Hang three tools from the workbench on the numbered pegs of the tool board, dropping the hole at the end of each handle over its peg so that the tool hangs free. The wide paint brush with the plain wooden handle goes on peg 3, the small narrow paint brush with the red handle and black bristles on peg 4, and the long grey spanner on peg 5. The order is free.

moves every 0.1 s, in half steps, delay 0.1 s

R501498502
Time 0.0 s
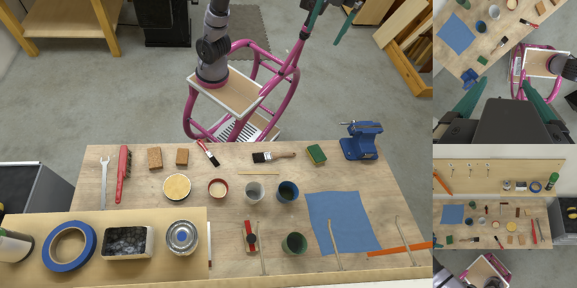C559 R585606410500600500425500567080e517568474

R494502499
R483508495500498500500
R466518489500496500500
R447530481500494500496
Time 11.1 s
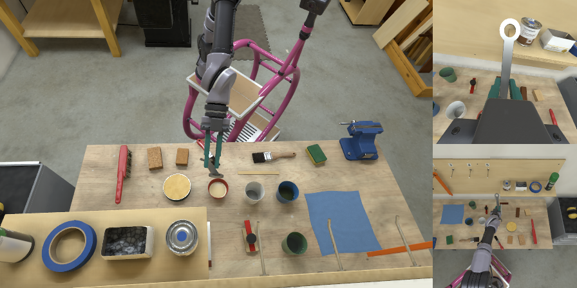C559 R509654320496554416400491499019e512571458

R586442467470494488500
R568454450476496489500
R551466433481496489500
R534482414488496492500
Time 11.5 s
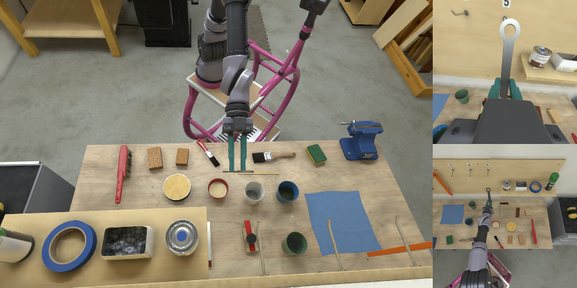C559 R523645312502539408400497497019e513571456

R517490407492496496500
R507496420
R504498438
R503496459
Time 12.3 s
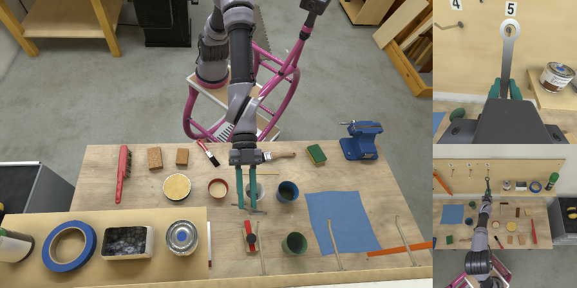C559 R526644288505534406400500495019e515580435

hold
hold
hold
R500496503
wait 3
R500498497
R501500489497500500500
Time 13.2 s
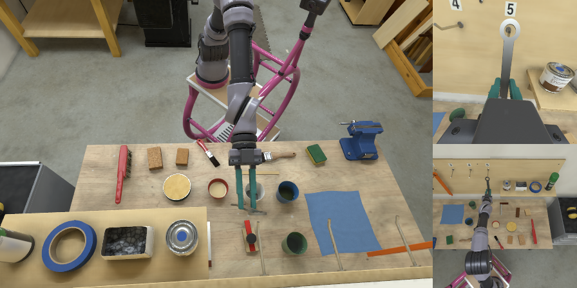C559 R526644288505534406400500495019e515580435

R504504479493500498500
R503508472489500499500
R502514468483500501500
R504516463479500499500
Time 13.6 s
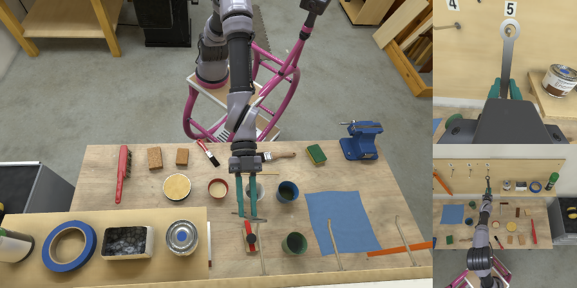C559 R526646281505527404400500495019e514584428

R504512461478500498500
R503508459479500499500
R502506458479500499500
R505504458479498499500
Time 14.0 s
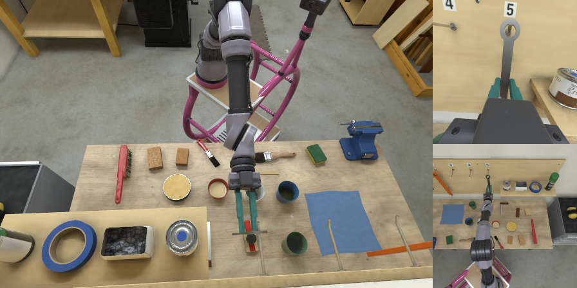C559 R527649272505511401400500495019e514591418

R505504465482498499500
R502504473486500498500
R503502485492500499500
R502500493494500499500
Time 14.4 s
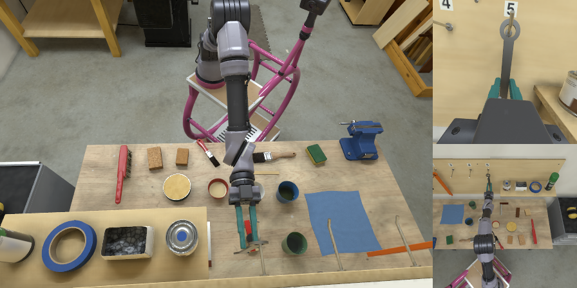C559 R527650265506502400400500494019e513597412

hold
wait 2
R501498504500500500529
hold
hold
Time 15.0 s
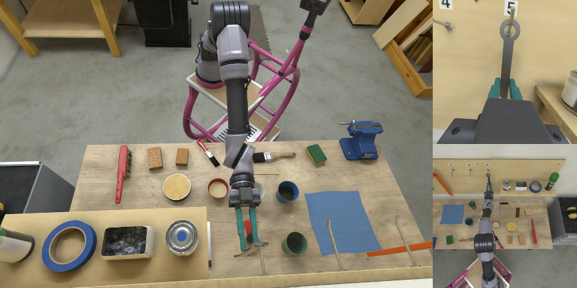C559 R527651265506500400400500494019e513599410

hold
hold
hold
hold
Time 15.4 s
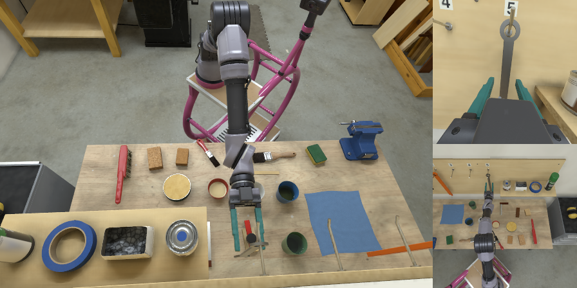C559 R527651265506500400400500494048e514599410

hold
R500498513501500502500
R498498527506500501500
R497498551511500501500
R495502571516500500500
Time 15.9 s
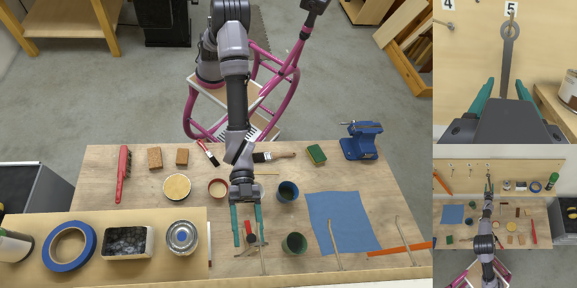C559 R527651270506504400400500494048e513594414

R496502588520500502500
R496504598522500502500
R502508596522498505500
R511516586520496509500
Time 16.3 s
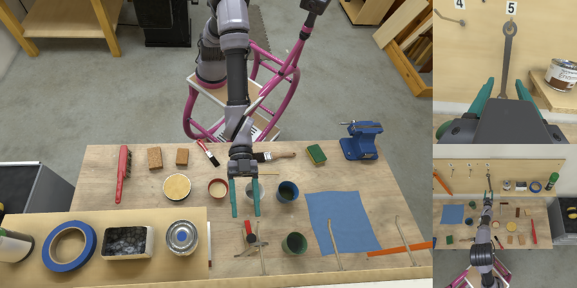C559 R527653290506519402400499494048e512583430

R525526575520492515500
R534532565518488519500
R540538560515486522500
R544540557513484523500
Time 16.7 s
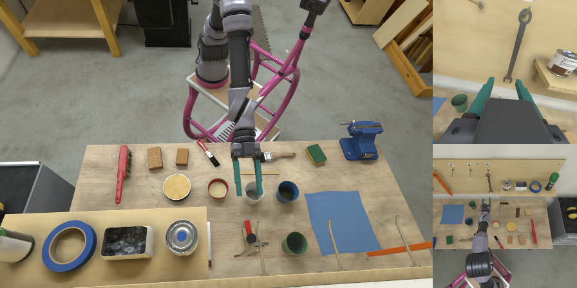C559 R532659303510531405402489486048e513579438

R545538556513484523500
R544540555513482523500
R547540555512480521500
R545540556512480521500
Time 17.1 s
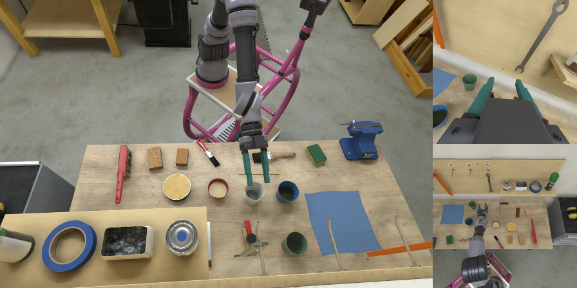C559 R542668314515542411407475472048e516577442

R546540558512480521500
R545540556512480521500
R542540556513480523500
R544540557514480524500
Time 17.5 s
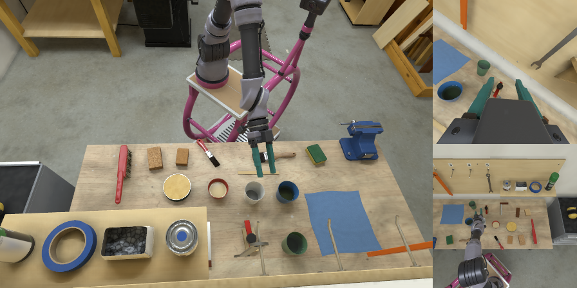C559 R552678328521554418419463455048e520575446

R544540557514478524500
R544540557516478523500
R544540557516478523500
R544540557517478525500
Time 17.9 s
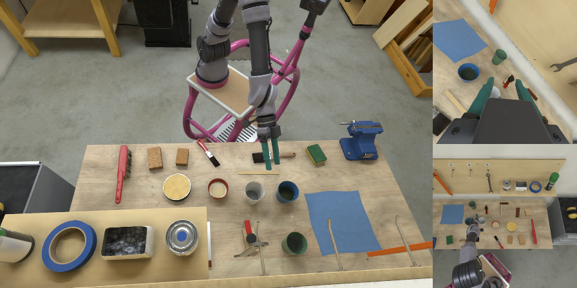C559 R561686338523565427433457440048e523575449

R542542559518476526500
R542540559521476527500
R542540559521476527500
R543542560521474527500
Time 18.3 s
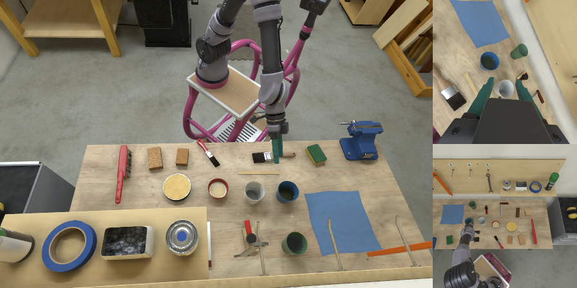C559 R570695350521578442454455424048e531576452

R540544560523474525500
R539544561526474526500
R539550561527472524500
R540560563529472523500
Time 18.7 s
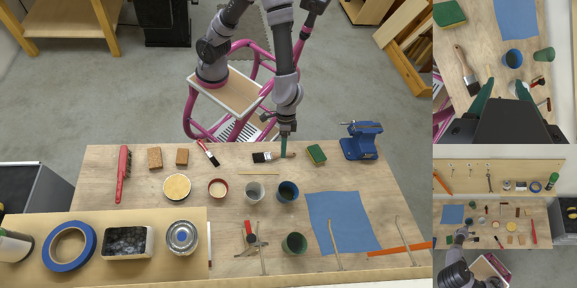C559 R579705363514591460478464409048e539578452

R540572563530472522500
R542578561531472519500
R536584558530474515500
R534586555528476513500e545552448
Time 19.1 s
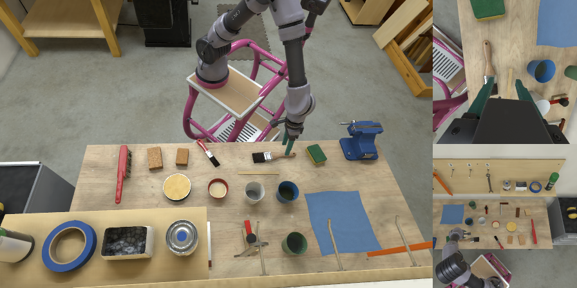C559 R588723377505599486505486401048e549588440

R527582543523480510500
R519578531516486507500
R507564515510492502500
R505548509
